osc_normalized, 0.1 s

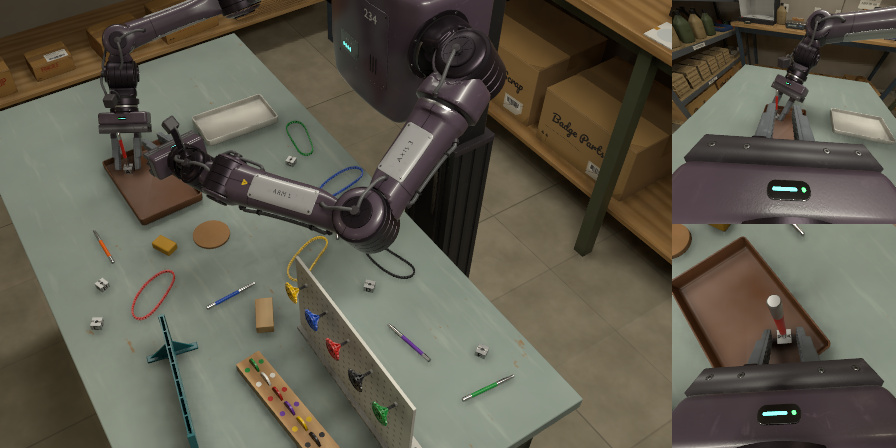R 531 -383 22, 32 55 -77, 87 -50 0, 34. L 496 -226 189, 12 -96 -27, -99 -13 0, 23. Base. Camera 793 975 1191, -35 -58 -73, -85 53 -1

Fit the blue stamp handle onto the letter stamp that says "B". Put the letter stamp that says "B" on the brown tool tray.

[-0.009, -0.021, 0.030, 0.000, 0.000, 0.000, 0.37, 0.005, 0.043, 0.042, 0.042, 0.066, 0.014, 0.57, 0.000, 0.000, 0.000]
